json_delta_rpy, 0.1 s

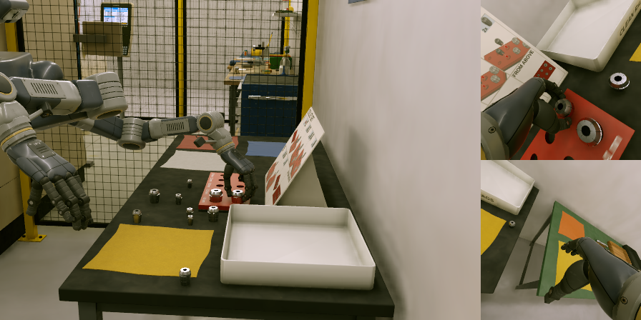R 360 -393 213, 0 0 -100, 96 -28 0, 96, tips 15 -12 123, 21 106 124, 4 106 125, -13 107 122, -28 104 102. L 646 224 43, 0 0 -100, -89 45 0, 41, tips 15 -17 124, 24 -73 126, 7 -73 126, -10 -43 56, -22 -41 51. Base. Camera 721 -1202 554, -5 96 -27, 100 6 2

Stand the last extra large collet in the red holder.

{"left": {"grip": 0.57, "ring": {"ring_x": 0.0, "ring_y": 0.1, "ring_z": 1.2}, "little": {"little_x": 0.0, "little_y": 0.6, "little_z": 2.1}}}
